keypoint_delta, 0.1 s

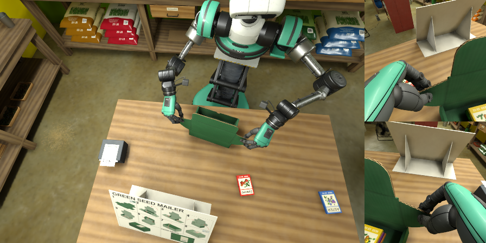R -38 804 369, 45 87 -20, -42 0 -91, 0, tips 16 39 124, 25 50 126, 8 52 125, -10 42 56, -22 42 51. L 254 805 260, -48 87 14, 27 0 96, 0, tips 15 -40 124, 24 -51 125, 5 -53 125, -10 -42 56, -22 -42 51. Base. Camera 1778, -4 91 41, 100 4 0

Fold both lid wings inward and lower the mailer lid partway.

R510501516492499480479499477t503525489i495487494m497489494r500500501l500500500 L504499519491501474500501473t503475489i497512495m500510494r499500501l500500500 B500500500
